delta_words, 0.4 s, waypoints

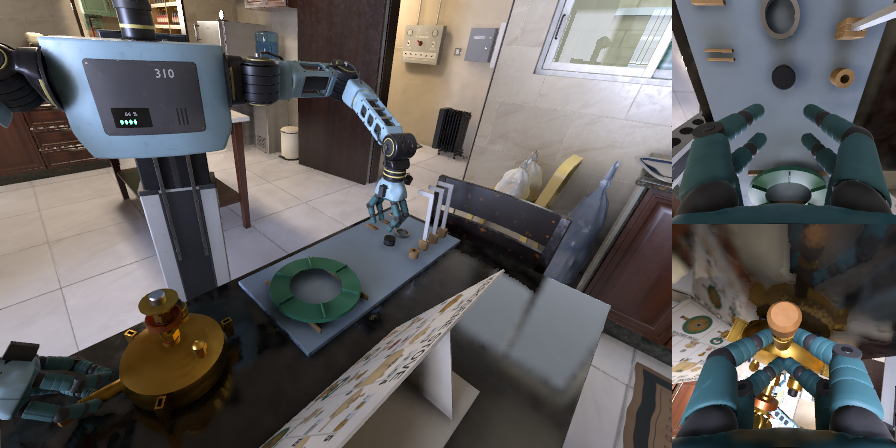R -350 484 282, 69 63 36, -66 34 67, 15, tips 18 -16 130, 19 14 130, -19 5 130, -19 -5 130. L 168 437 766, -2 100 -1, 69 1 -72, 40, tips 19 28 131, 19 -28 131, -19 -28 131, -19 28 131. Base. Camera 1302, 3 51 86, 100 -5 0

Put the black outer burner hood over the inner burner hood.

R right 1 tipaway 0 close 15t500512495i501478489m500479488r500522488 L right 30 down 49 away 30 tipright 1 close 1t500500500i500500500m500500500r500500500 B500500500
